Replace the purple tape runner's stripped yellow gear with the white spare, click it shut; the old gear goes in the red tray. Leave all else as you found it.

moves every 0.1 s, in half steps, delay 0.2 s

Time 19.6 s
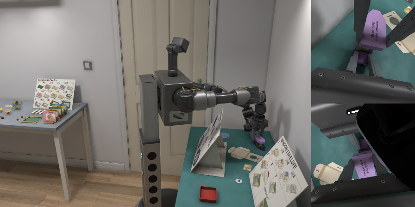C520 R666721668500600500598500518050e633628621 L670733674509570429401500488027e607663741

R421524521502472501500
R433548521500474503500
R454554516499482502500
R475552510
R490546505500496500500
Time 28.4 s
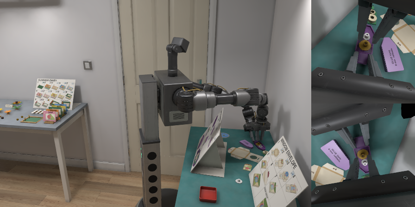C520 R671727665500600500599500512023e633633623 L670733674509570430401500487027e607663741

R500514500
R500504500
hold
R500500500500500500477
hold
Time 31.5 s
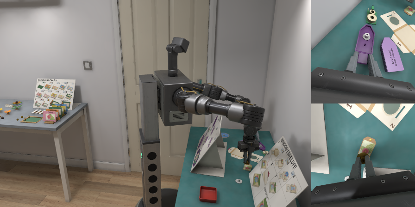C520 R626723592500600500599499512012e607627541 L670733674509570430401500487027e607663741

R418498409
R409500412
R404498421
R400500429
R398500432
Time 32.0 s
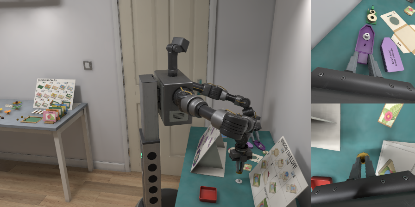C520 R605722567500600501599499513012e571631519 L670733674509570430401500487027e607663740

R395500432e345514476
R395500432e345492489
R396498430e351468500
R401498434e365450512
R408498438e379444519 Le502498501
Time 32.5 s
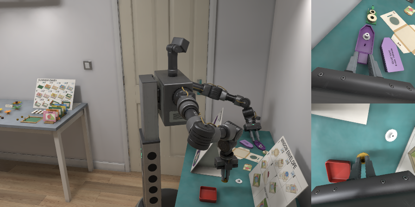C520 R581722550500600501599500513012e534632513 L670733674509570430401500487027e607663740

R424498447
R444498461
R464498477
hold
hold
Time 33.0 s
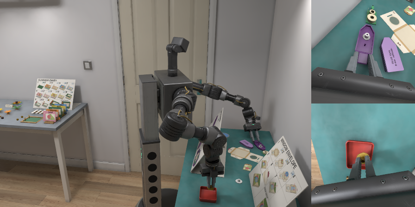C520 R562722537500600500599500513012e512624518 L670733674509571430401500487027e607662741

hold
R500512500
R498526499
R498538499
R498540499
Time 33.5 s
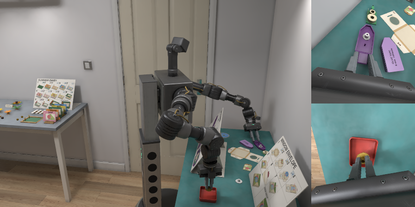C520 R561723537500600500599500513012e512624518 L670733674509570430401500487027e607662741

R498536499
R497528500
R497516500
Re500506500
R500500500
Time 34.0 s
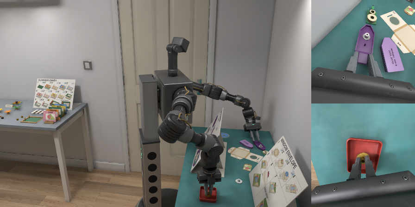C520 R561732536500600500599500513012e514627517 L670733674509570430401500487027e607662741

hold
hold
R500500500499500502511
hold
hold
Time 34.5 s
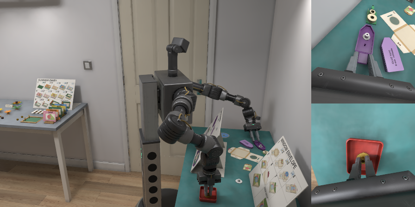C520 R561732536500600500599500512012e514628517 L670733674509571430401500487027e607663741

hold
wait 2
R500488500
R502472501
R505456504500500500507
R513450509e494484500
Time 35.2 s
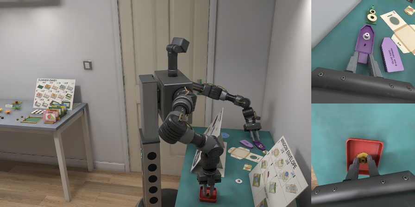C520 R561732536500600500599500513023e515627517 L670733674509570430401500487027e607663741

R534452522e525494493
R560464534e568500483
R581476544500500500500e606498479
R593482552e625506482
R594490556
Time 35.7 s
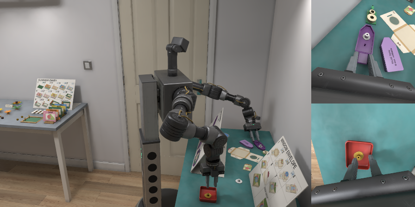C520 R568721541500600500599500513030e524624515 L670733674509571430401500487027e607662740

R596496558
R596506555
R594514553
R588520551
R581522547
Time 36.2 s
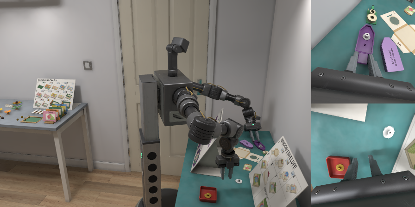C520 R589719553500600500599500512030e549629514 L670733674509571430401500487027e607663741

R565520538
R550514528
R530508518
R515504508
hold
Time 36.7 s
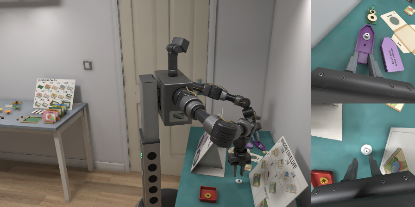C520 R607724563500600500599500512030e572636519 L670733674509570430401500487027e607663741

hold
hold
hold
R500516506
R502534507
R502544507e516510506
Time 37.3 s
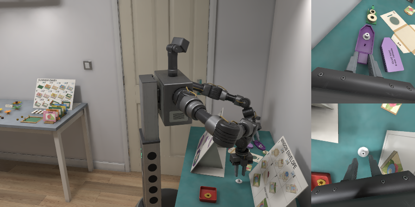C520 R608724564500600500599500512030e574637520 L670733674509570430401500487027e607663741

R502540501e512506505
R502526501
R499514502
hold
hold
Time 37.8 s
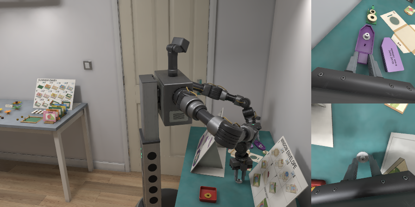C520 R609733565500600500599500512030e577639521 L670733674509570430401500487027e607663741

R500500500
R500500500500500500470
hold
hold
hold
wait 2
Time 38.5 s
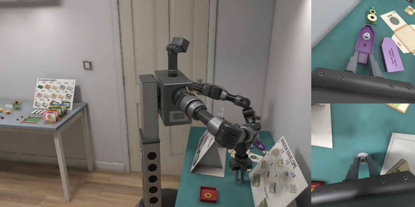C520 R609733565500600500599500512017e577639521 L670733674509570430401500487027e607663741

R500488500
R500470500
R502454504
R507450514
R521456534
